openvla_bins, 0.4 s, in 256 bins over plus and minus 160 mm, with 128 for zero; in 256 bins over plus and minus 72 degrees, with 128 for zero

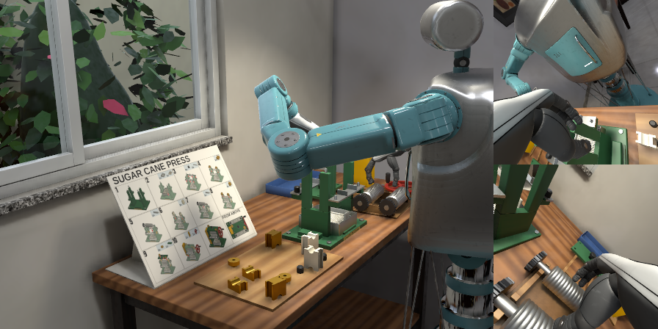R 458 58 1878, 3 97 25, -85 -11 52, 66, tips 15 6 124, 21 87 125, 4 88 125. L 172 -10 1537, 1 95 32, -99 6 -15, 28, tips 15 -25 124, 22 -69 125, 4 -68 125. Base. Camera 647, -2 -97 -26

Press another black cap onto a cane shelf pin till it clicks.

128 128 128 128 128 128 176 128 128 128 128 128 128 128 128 128 104 178 72 129 158 136 75 128 128 128 128 128 128 128 128 128 128 128 128
